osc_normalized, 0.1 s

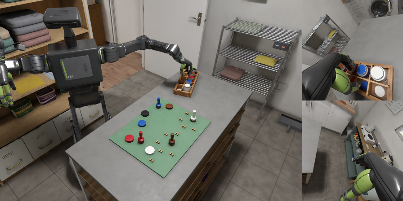R 410 -270 381, 0 0 -100, 100 0 0, 96, tips 15 -12 123, 21 106 124, 4 106 125, -13 107 122, -28 104 102. L 141 721 135, -1 0 -100, 2 -100 0, 39, tips 15 -20 125, 24 -74 125, 6 -74 125, -10 -40 66, -22 -39 59. Base. Camera 1272 53 908, -74 26 -62, 34 94 0

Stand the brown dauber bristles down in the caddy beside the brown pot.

[0.000, 0.000, 0.000, 0.000, 0.000, 0.000, -1.00, 0.000, 0.000, 0.000, 0.000, 0.000, 0.000, 0.000, 0.000, 0.000, 0.000, 0.000, 0.000, 0.000, 0.000, 0.000, 0.121, -0.079, 0.000, 0.003, 0.007, -0.063, 0.20, 0.000, 0.000, 0.000, 0.000, 0.000, 0.000, 0.000, 0.000, 0.000, 0.000, 0.000, 0.000, 0.000, 0.000, 0.000, 0.000, 0.000, 0.000]
